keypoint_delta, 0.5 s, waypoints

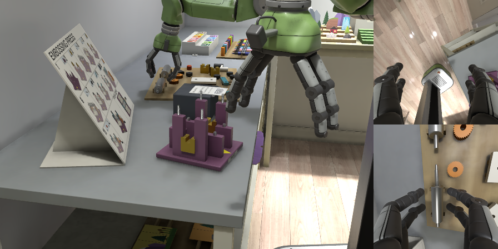R -87 372 1432, -21 97 9, 98 21 -6, 45, tips 19 -30 147, 18 31 147, -18 30 147, -18 -30 147. L 137 210 586, 0 100 0, -75 0 66, 126, tips 18 74 147, 18 -74 147, -18 -74 147, -18 74 147. Base. Camera 1229, 0 36 93, 100 0 0

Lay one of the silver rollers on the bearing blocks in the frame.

R504528500489494500496501499i500500500m500500500r500500500 L499501500 B500500500
